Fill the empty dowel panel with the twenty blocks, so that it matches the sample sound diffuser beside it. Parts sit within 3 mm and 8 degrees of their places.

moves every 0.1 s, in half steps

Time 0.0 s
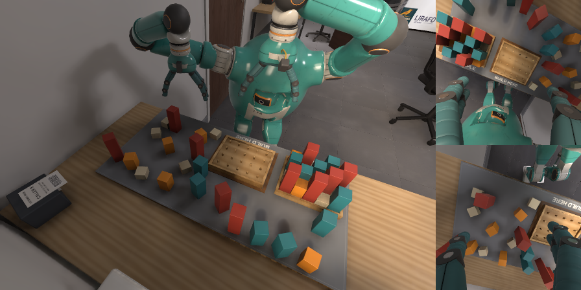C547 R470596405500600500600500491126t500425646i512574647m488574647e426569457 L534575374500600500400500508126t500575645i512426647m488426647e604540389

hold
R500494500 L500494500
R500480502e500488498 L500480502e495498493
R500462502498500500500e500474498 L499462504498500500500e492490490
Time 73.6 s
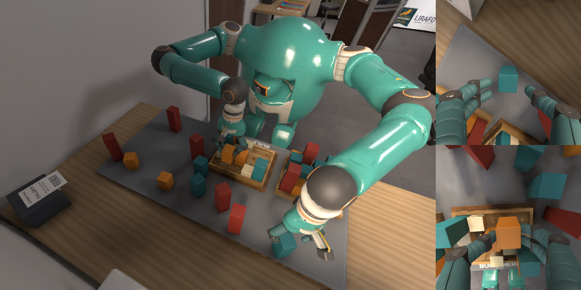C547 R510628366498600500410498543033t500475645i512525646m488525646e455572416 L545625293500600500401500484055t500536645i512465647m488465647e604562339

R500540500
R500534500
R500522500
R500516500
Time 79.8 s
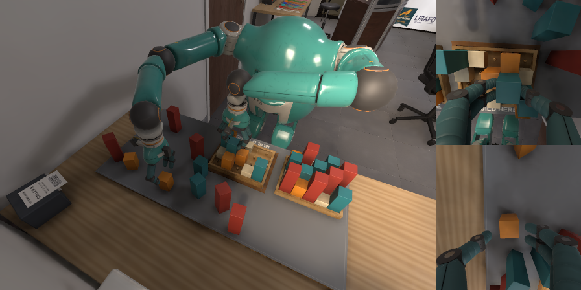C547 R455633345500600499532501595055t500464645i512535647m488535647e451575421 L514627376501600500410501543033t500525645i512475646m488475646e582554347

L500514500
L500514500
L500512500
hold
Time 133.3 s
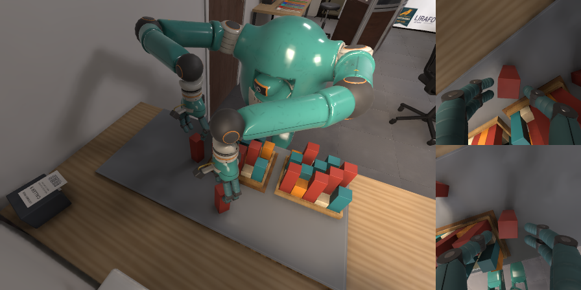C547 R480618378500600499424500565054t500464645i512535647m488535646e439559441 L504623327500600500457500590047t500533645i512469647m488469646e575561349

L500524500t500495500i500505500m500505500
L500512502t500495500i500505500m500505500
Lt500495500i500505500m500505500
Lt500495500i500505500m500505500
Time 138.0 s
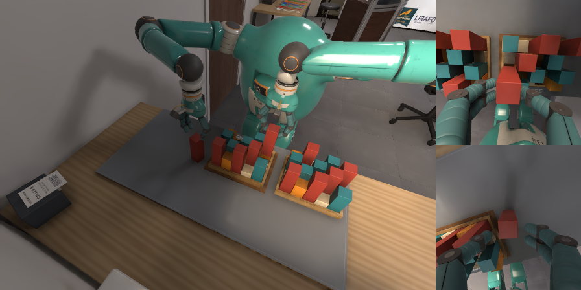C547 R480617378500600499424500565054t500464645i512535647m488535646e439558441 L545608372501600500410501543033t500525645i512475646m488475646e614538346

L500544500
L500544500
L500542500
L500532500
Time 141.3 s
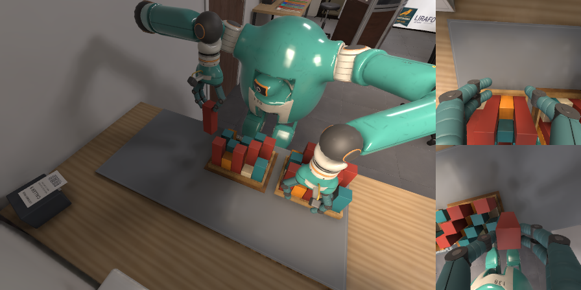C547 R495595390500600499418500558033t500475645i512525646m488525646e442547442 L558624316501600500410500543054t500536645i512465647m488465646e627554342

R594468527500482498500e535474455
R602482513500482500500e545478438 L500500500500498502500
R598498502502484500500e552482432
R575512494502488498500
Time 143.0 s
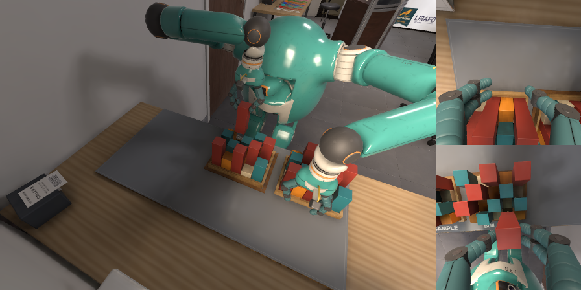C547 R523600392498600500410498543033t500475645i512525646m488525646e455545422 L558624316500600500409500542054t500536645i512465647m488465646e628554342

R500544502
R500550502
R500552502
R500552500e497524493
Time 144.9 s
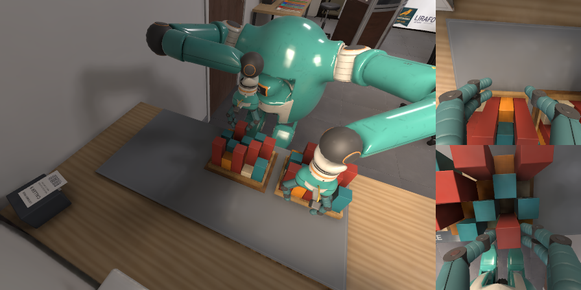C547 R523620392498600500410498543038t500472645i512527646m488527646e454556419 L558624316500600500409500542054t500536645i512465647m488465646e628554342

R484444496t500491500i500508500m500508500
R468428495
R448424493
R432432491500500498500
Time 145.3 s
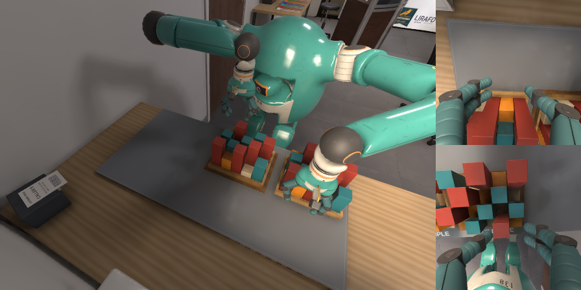C547 R516606391498600500410498543053t500464645i512534646m488534646e451550426 L558624316500600500409500542054t500536645i512465647m488465646e628554342

R421440488e466478560
R415448487
R417456486500500500500
R423462487498500500500
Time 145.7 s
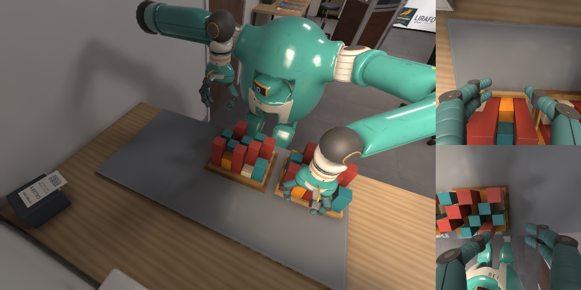C547 R498594389500600500410500543054t500464645i512535646m488535646e443547438 L558624316500600500409500542054t500536645i512465647m488465646e628554342

R441474491
R462486496
R484494498
R496498499
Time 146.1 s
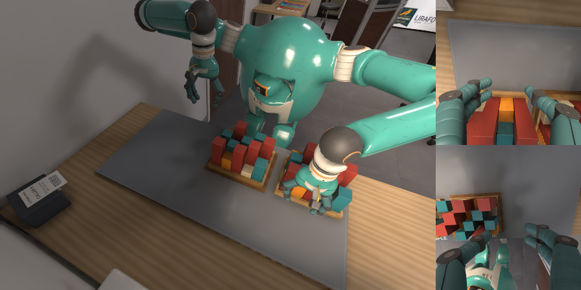C547 R489590387500600500410500543054t500464645i512535646m488535646e441547443 L558624316500600500409500542054t500536645i512465647m488465646e628554342

hold
hold
hold
hold
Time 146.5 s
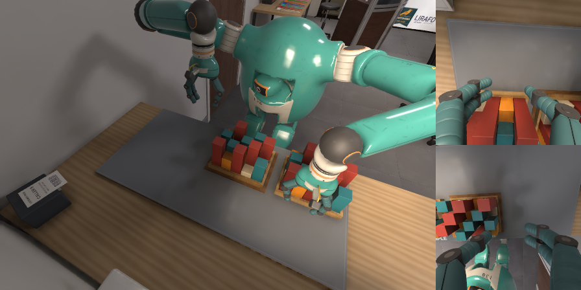C547 R489590387500600500410500543054t500464645i512535646m488535646e441547443 L558624316500600500409500542054t500536645i512465647m488465646e628554342

hold
hold
hold
hold
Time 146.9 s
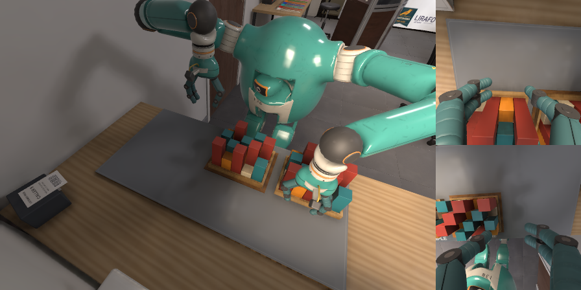C547 R489590387500600500410500543054t500464645i512535646m488535646e441547443 L558624316500600500409500542054t500536645i512465647m488465646e628554342

done
